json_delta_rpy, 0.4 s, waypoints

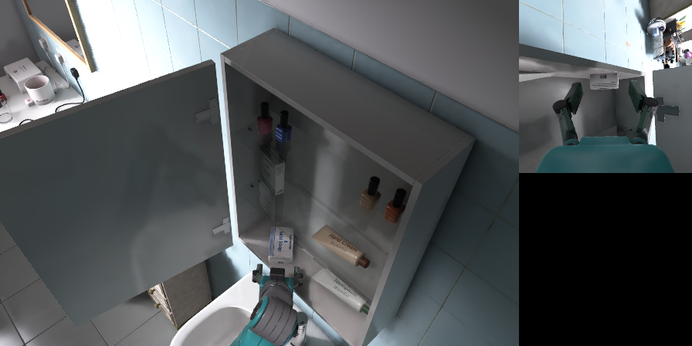R 1010 -140 1247, 59 55 -59, -68 73 0, 76. Camera 607 -542 2203, 45 51 -73, 74 -67 -1

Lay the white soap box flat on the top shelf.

{"arm": {"position": {"x": 57.3, "y": 46.6, "z": -13.8}, "rotation": {"roll": -1.7, "pitch": 1.2, "yaw": -0.4}}}
